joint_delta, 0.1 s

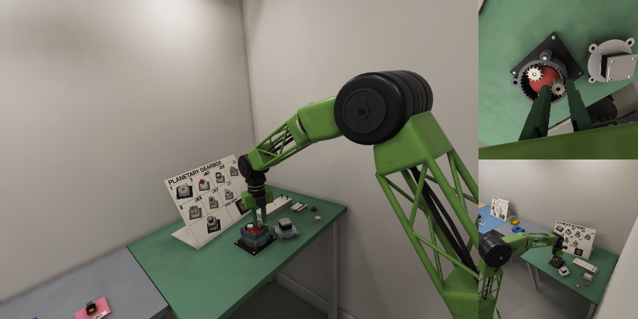R joints -9 25 95 0 60 15, 809 118 73, 0 0 -100, -11 -99 0, 25. Torso joints 268. Camera 107 463 548, 89 -37 -26, -41 -91 -11

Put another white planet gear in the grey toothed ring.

R500501503500495500475
